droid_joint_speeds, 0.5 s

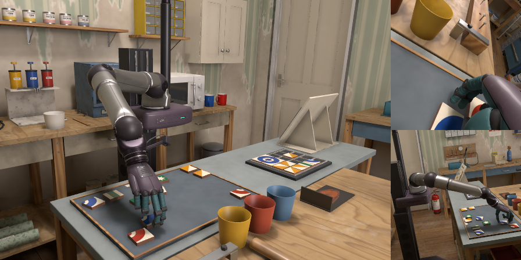R joints 68 81 62 59 -62 35 -9, 625 -418 892, 1 0 -100, 98 -18 1, 53, tips 15 13 125, 24 81 126, 6 81 126, -10 40 66, -22 39 60. Torso joints 739. Base. Camera 1239 -850 1311, -71 66 -24, 68 73 3

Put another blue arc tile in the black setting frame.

[-0.01, 0.01, -0.01, -0.01, 0.00, -0.01, -0.01, 0.70, 0.000, 0.011, -0.002, 0.001, -0.010, 0.000, 0.000, -0.010, 0.001, 0.000, 0.001, -0.003, 0.000, 0.001, -0.003, 0.000, 0.000, 0.000, 0.000]
